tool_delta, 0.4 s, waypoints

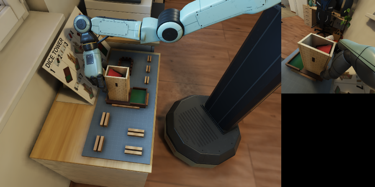R -131 680 509, 34 94 -4, -11 0 -99, 49, tips 19 9 149, 19 102 150, 8 52 88, -13 49 78. Base. Camera 1527, 2 83 55, 100 -3 0

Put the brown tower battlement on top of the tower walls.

R487492489500499503501t500500500i500502500m500500501r500500502 B500500500
